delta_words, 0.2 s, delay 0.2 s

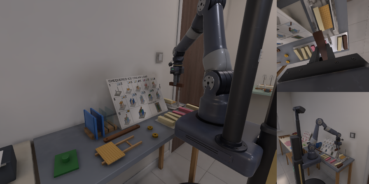R 282 181 951, 0 100 -1, 75 1 66, 24. Base. Camera 385, 0 25 97, 100 0 0

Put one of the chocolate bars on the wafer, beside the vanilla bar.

R left 20 down 34 away 80 tipaway 0 close 2 B500500500
